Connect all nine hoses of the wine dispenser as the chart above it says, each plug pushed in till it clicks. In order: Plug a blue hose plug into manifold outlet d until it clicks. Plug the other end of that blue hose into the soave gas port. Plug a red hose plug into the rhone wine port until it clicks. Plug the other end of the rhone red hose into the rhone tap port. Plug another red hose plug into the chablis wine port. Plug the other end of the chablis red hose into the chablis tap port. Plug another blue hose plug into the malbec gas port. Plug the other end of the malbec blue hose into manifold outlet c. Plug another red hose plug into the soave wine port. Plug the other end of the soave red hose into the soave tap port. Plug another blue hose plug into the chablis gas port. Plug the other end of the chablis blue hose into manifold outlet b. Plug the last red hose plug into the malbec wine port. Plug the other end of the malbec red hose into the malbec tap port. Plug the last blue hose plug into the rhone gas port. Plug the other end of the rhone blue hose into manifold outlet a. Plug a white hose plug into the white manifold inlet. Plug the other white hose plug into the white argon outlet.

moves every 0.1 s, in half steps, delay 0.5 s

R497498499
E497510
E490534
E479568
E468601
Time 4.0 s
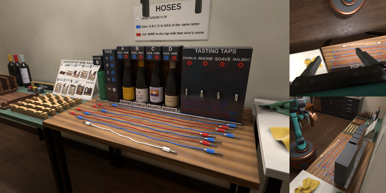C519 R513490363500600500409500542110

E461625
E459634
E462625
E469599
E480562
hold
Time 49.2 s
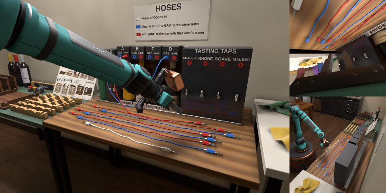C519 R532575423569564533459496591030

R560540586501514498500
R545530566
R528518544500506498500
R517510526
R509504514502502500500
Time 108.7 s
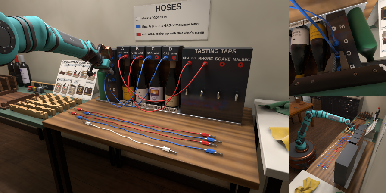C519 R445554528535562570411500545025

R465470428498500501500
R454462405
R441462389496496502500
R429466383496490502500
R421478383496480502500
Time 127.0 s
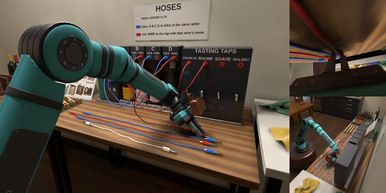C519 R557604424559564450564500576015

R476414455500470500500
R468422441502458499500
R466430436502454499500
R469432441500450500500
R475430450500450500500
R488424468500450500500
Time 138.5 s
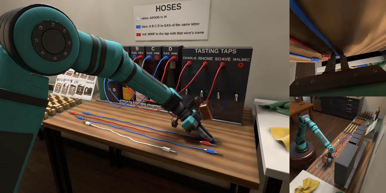C519 R563604415568564465545500589015

R441430485484454503500
R423426513482456502500
R407424538480460503500
R398422558480466502500
R393424568480468501500
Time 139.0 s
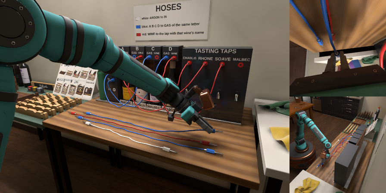C519 R560589409573564476527505596015

R394422572480470498500
R393424572480468497500
R394422572480468496500
R392424571480468498500
R392424571480470497500
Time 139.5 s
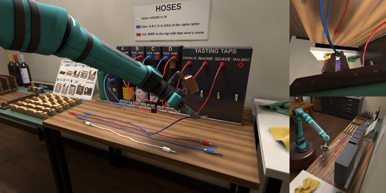C519 R544575414577563489498519598015

R394424571480470496500
R394422571481470493500
R394424572481468492500
R393424572482468491500
R393424571482468491500
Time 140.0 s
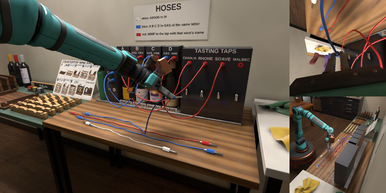C519 R522560429580560498478533592015

R392422571483468490500
R392422570483470489500
R396426574484468488500
R403430583482466487500
R415440595483464486500
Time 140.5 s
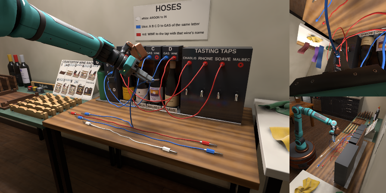C519 R501545443582557507461546580015

R431452606484462485500
R453470615485462484500
R474484621487462482500
R493498623488464481500
R508508620490464482500
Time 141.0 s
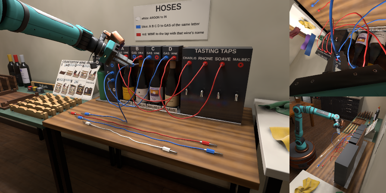C519 R478529461584551521448560561015

R515512607493468485500
R518512588496474488500
R515510564499482491500
R511506542499488494500
R508502523500492496500
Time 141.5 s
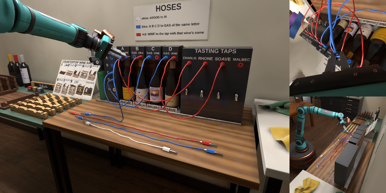C519 R472526483582545535443571542015

R505500509
hold
hold
hold
hold
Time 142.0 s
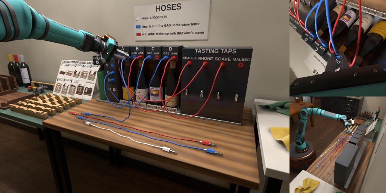C519 R474529499579540546443577531015

hold
R504496495
hold
R504496495
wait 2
R510498506
R517496514499498503500
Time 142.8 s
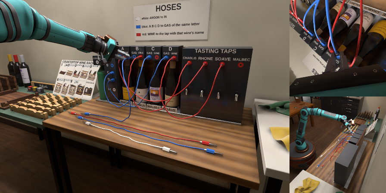C519 R475529499579540547444577530015

R521498523
R520496525
R516496528
R515496528
R517498529
R517498529
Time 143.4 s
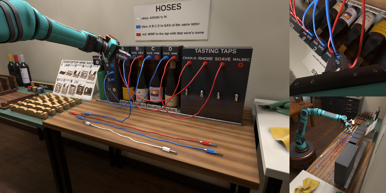C519 R477529501578540547443577529015

R520498535
R518498531
R515500524
R508498507
R504498500
